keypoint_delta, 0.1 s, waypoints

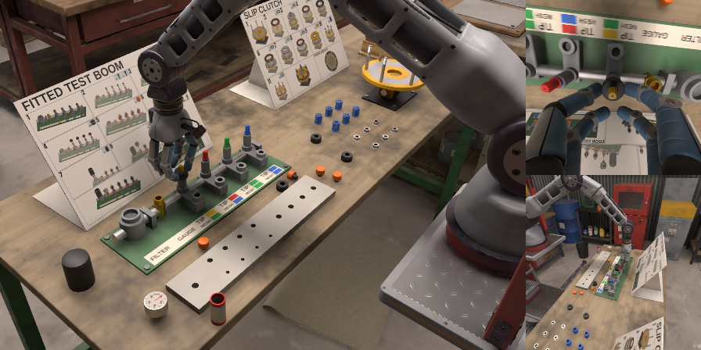R -173 680 907, 1 100 -1, -53 0 -85, 25, tips 19 -20 146, 18 20 147, -18 12 145, -18 -13 145. Base. Camera 1576, 2 61 79, 100 -3 0

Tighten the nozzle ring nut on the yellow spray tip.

R506500506499500477501500523t500536481i500454471m500461472r500538473 B500500500
